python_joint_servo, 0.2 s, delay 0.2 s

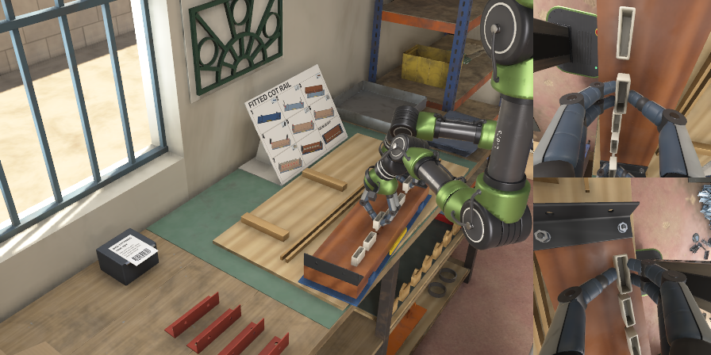R joints -20 -4 95 -22 -75 -167, 412 -176 113, -31 -33 -89, -95 0 32, 11, tips 0 -14 144, 12 14 146, -12 14 146. L joints -36 -10 101 -26 -65 -132, 392 37 112, -6 -1 -100, 99 10 -6, 10, tips 0 14 144, 12 -14 146, -12 -14 146. Torso joints 807. Base. Camera -137 1187 1033, 53 -66 -54, -79 -62 -2
right.servo_j([-0.341, -0.075, 1.658, -0.385, -1.310, -2.916])
right.gripper.move(0.011)
right.move_thumb(0.000, -0.014, 0.144)
right.move_index(0.012, 0.014, 0.146)
right.move_middle(-0.012, 0.014, 0.146)
left.servo_j([-0.637, -0.172, 1.764, -0.455, -1.132, -2.301])
left.gripper.move(0.010)
left.move_thumb(0.000, 0.014, 0.144)
left.move_index(0.012, -0.014, 0.146)
left.move_middle(-0.012, -0.014, 0.146)
torso.move(0.807)
base.move(0.000, 0.000, 0.000)

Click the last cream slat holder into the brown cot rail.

right.servo_j([-0.366, -0.134, 1.701, -0.422, -1.218, -2.889])
right.gripper.move(0.000)
right.move_thumb(0.000, 0.015, 0.128)
right.move_index(0.012, -0.009, 0.134)
right.move_middle(-0.012, -0.010, 0.134)
left.servo_j([-0.665, -0.184, 1.755, -0.503, -1.113, -2.254])
left.gripper.move(0.000)
left.move_thumb(0.000, -0.012, 0.129)
left.move_index(0.012, 0.013, 0.132)
left.move_middle(-0.012, 0.012, 0.133)
